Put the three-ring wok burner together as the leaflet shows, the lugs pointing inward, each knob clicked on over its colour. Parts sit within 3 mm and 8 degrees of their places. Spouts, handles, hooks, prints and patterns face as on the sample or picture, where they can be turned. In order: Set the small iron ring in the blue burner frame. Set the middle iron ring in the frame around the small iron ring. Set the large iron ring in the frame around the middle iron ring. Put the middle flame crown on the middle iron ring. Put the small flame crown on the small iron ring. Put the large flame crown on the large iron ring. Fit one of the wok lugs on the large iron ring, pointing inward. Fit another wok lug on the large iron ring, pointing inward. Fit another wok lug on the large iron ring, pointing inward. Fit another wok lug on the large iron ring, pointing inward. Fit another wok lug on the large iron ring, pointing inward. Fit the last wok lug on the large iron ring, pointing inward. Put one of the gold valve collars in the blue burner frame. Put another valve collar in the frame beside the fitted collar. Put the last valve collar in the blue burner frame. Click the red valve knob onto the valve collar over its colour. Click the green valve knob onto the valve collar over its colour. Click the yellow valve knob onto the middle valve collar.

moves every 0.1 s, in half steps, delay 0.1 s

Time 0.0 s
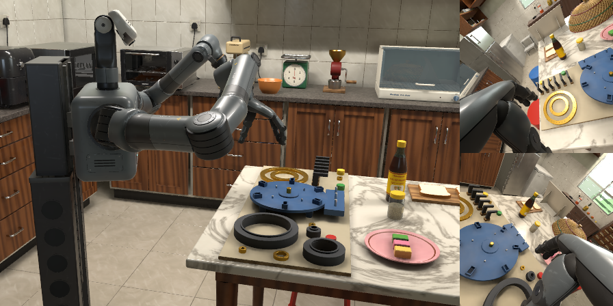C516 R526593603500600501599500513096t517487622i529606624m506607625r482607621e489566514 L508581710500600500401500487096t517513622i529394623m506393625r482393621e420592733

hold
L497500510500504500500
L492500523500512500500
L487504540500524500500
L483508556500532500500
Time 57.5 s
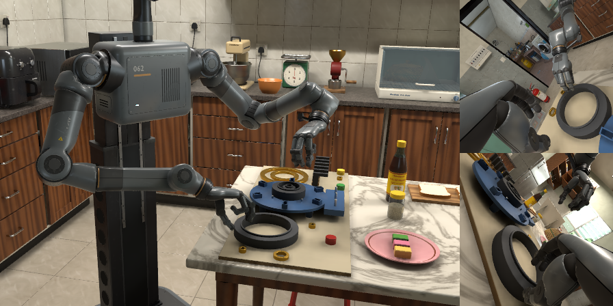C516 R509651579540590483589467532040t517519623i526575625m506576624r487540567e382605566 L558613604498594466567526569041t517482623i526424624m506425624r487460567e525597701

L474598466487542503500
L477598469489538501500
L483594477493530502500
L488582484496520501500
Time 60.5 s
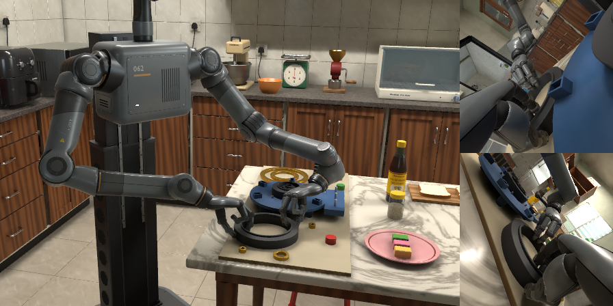C516 R509657578540590483589467532025t517526624i525565625m506569624r487540567e382607569 L551656594480589460587535534023t517475624i525437626m506433625r487460567e524602680

Rt503527490i499487495m500485494r500500497 Lt504465486i499519493m500518493r500500497
Rt504536485i499482493m500481492 Lm500518492r500500497
Rr500500497 Lt505466486i498519493r500500497
Ri499482493m500481491r500500497 Lm500518492r500500497
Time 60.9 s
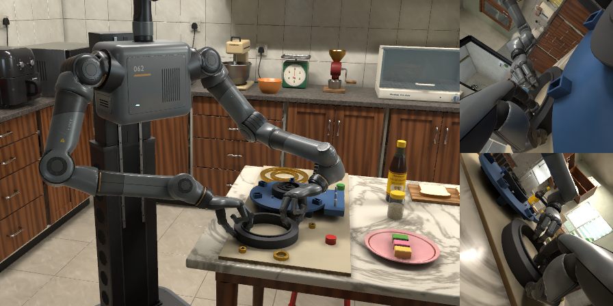C516 R509658578540590483589467532020t516529623i525564624m506566625r487541564e382607569 L551656594480589460588535534020t516472623i525437625m506434624r487460563e524602680

Rr500500497 Lr500500497
Rr500500497
Lr500499497
Rr500500497
hold
Lr500499499
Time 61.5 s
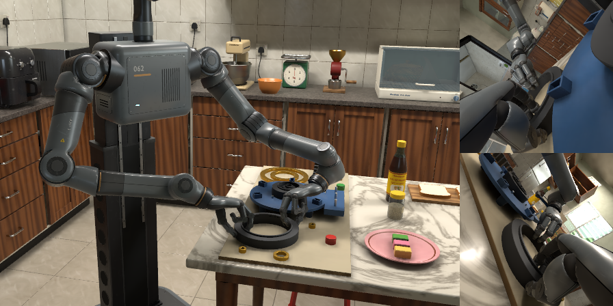C516 R509658578539590482589467532020t516529623i525564624m506566625r487541559e383607569 L551656594480589460588534534020t516472623i525437625m506434624r487459558e524602680

R499498502r500501498
L500496500
hold
Rt505534485r500502499
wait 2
R499490502 L499490502
R499482502 L499482502
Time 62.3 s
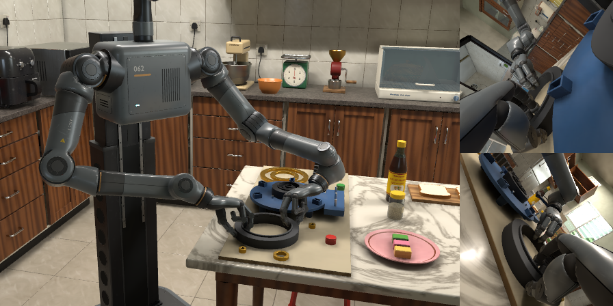C516 R509658578539590482589467532020t516529623i525564624m506566625r486543556e383607569 L551656594480589460588534534020t516472623i525437625m506435624r487458557e524602680

R500478500 L500478500
R498480499 L498480501
R498484501 L498484501t507466485r500499499
hold
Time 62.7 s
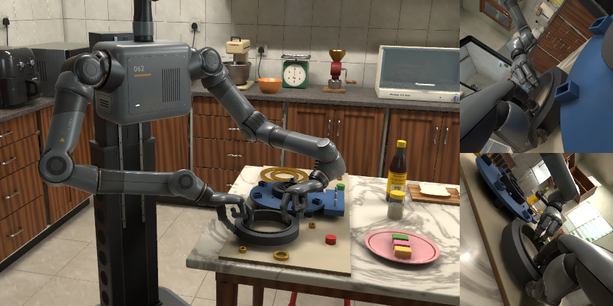C516 R509655578539590483589467532020t516529623i525564624m506566624r486543556e382606567 L551652594480589460588534534020t516472623i525437625m506435624r487458557e525602681

hold
hold
R498484501 L499484502498498501500
R498470501 L499470502
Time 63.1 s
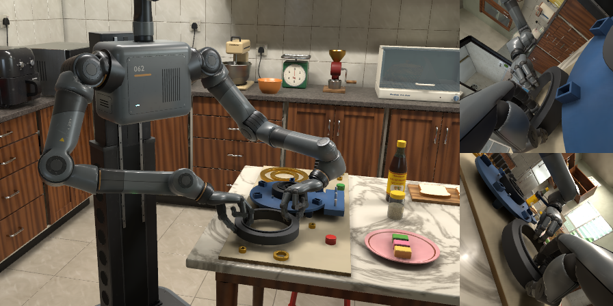C516 R509654578539590483589467532020t516529623i525564624m506566625r486543556e382606567 L551652594480589460588534534020t517472623i525437625m506434625r486457556e525602681

R499454504 L499454504
R500442506501498498500 L502442507
R505430514 L506430518499498502500
R510424523501496498500 L509424529499494502500
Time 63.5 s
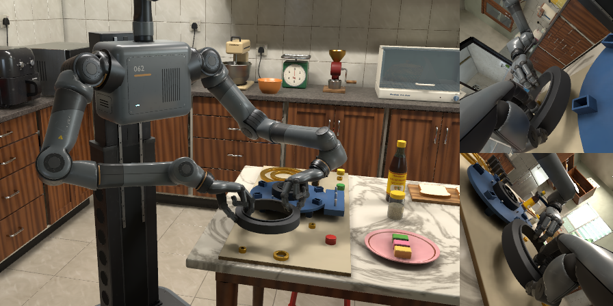C516 R510644579540590483589467532020t516529623i525564624m506566625r486543556e382604564 L551642595480589459588535534020t517472623i525437625m506434625r486457556e525601684

R516428540501494498500 L514428547499492502500
R524438552501492498500 L520440563499492502500
R531456562501490498500 L525458577499490502500
R534472569499488498500 L529472586499488502500
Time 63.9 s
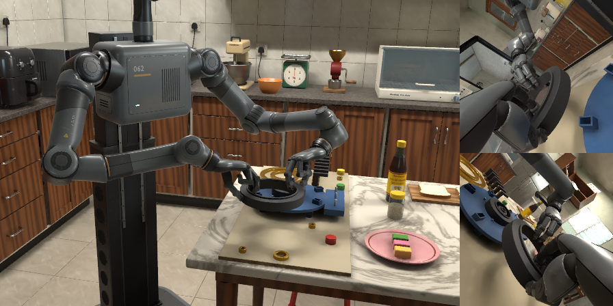C516 R514630587541590485587467536020t516529623i525564624m506566625r486543556e388602560 L555628605483589458586534538020t517472623i525437625m506434625r486457556e526598693

R536486574499488498500t506534485 L530488591499488502500
R536496576501488498500 L527498592499488502500
R534504573501488498500 L527506592499488502500
R534508573501488498500 L526510590499488502500
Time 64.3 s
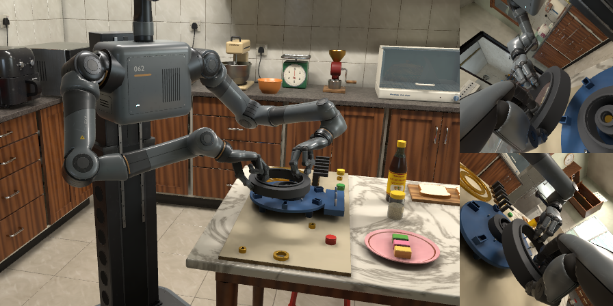C516 R523629603542590488584467544020t517529623i525564624m506566625r486543556e400604563 L561627625486589457582535546020t517472623i525437625m506434625r486457556e522596706

R535510571501488498500 L526514590499488502500
R535514571501488498500e553504526 L526518588499488502500
R534520569501490498500e548504529 L526522583499488502500
R531526564501490498500 L521528578499488502500
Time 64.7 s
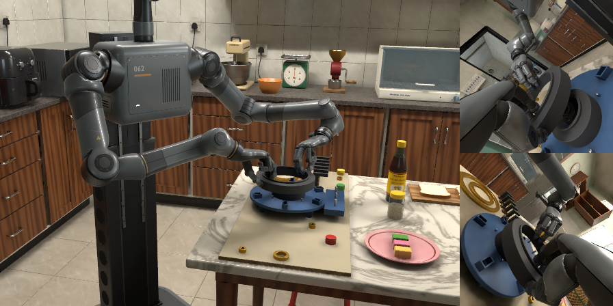C516 R531633619543590491579467551020t517529623i525564624m506566625r486543556e412606569 L568631644490589455578535552020t517472623i525437625m506434625r486457556e517595715

R522532549501492498500 L515532562499492502500
R514532535501494496500 L510534542500494500500
R506528518 L505528522
R500520506 L500520508
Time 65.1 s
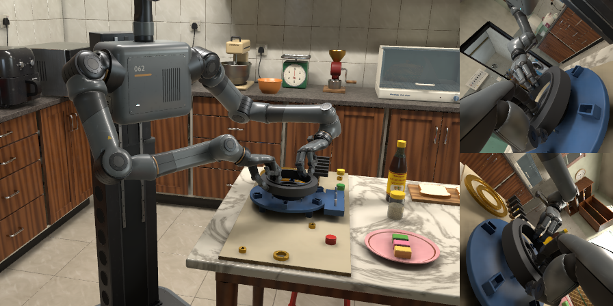C516 R536640629543590494576467556020t517529623i525564624m506566625r486543556e419607576 L572639655493589455575535557020t517472623i525437625m506434625r486457556e514594719

R498508501 L498510501499500502500
hold
hold
hold
hold
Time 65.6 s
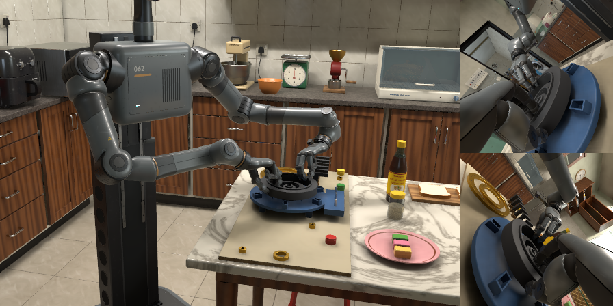C516 R536643629543590494576467556020t517529623i525563624m506566625r486543556e419608577 L572641656492589455575535557020t517472623i525437625m506435625r486457556e514595718

hold
R496496499
L496494499
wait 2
L498496501
L498498501
R498502499 L498504499
